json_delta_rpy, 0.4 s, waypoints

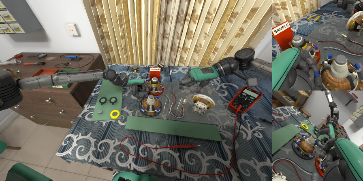R 543 -75 106, -9 33 -94, -26 90 34, 22, tips 17 21 106, 17 73 108, 6 44 74, -10 40 66, -22 39 59. L 513 116 40, -23 -47 -85, -86 51 -5, 2, tips 18 -34 106, 18 -57 108, 6 -45 62, -10 -43 56, -22 -42 51. Base. Head 18 36. Camera 172 27 473, 63 25 -73, 30 -95 -6

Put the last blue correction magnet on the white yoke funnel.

{"right": {"position": {"x": -0.1, "y": 0.0, "z": 0.1}, "thumb": {"thumb_x": 0.0, "thumb_y": -0.2, "thumb_z": 0.1}, "index": {"index_x": -0.4, "index_y": 0.6, "index_z": 0.0}, "middle": {"middle_x": 0.0, "middle_y": -0.5, "middle_z": -0.1}, "little": {"little_x": 0.4, "little_y": 0.1, "little_z": -0.6}}, "left": {"position": {"x": 0.3, "y": 0.2, "z": -6.4}, "rotation": {"roll": 0.0, "pitch": 0.0, "yaw": -0.5}, "grip": 0.00, "thumb": {"thumb_x": 0.9, "thumb_y": -8.7, "thumb_z": -4.3}, "index": {"index_x": 2.0, "index_y": 8.8, "index_z": -5.4}, "middle": {"middle_x": 0.0, "middle_y": 0.0, "middle_z": -0.1}, "ring": {"ring_x": -0.1, "ring_y": -0.3, "ring_z": -0.3}, "little": {"little_x": 0.4, "little_y": 0.0, "little_z": 0.0}}, "base": {"forward": 0.1, "left": 0.0, "turn_left": 0.0}}
